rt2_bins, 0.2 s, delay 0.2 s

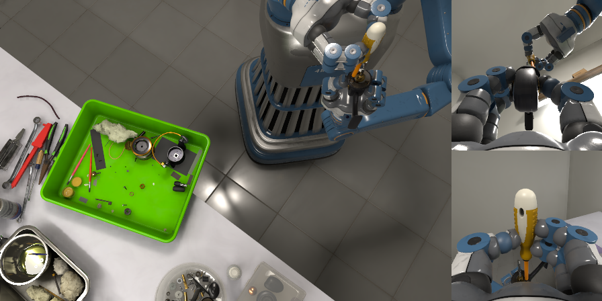R 424 -169 475, 83 56 1, 54 -81 -24, 11, tips 0 -18 107, 16 17 109, -15 15 108. L 412 -126 329, 4 -16 99, -33 -93 -14, 22, tips 0 23 115, 15 -21 117, -15 -22 117. Camera 687 -402 901, -31 4 -95, 14 99 0

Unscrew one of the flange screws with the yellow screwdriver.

0 128 128 128 128 128 128 254 128 128 128 128 128 128 128 128 128 128 128 128 128 128 128 239 128 128 128 128 128 128 128 128 128
